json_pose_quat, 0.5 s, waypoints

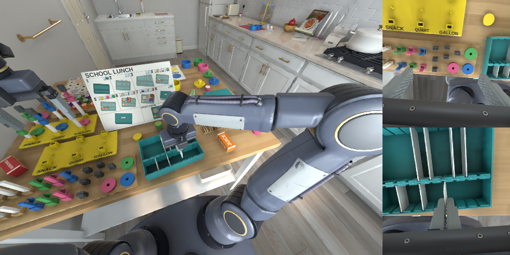R 322 -68 107, 11 0 -99, 9 -100 1, 2. L 401 274 297, 0 0 -100, 0 -100 0, 110. Base. Head -19 49. Camera 46 -24 543, 62 -21 -75, -32 -95 0
{"right": {"position": [0.322, -0.068, 0.107], "rotation": [0.002, 0.997, 0.045, 0.057], "gripper": 0.002}, "left": {"position": [0.401, 0.274, 0.297], "rotation": [0.000, 1.000, 0.000, -0.001], "gripper": 0.110}, "base": [0.000, 0.000, 0.000], "head": [-0.323, 0.850]}

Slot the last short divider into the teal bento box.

{"right": {"position": [0.320, -0.063, 0.102], "rotation": [0.000, 0.997, 0.044, 0.056], "gripper": 0.001}}
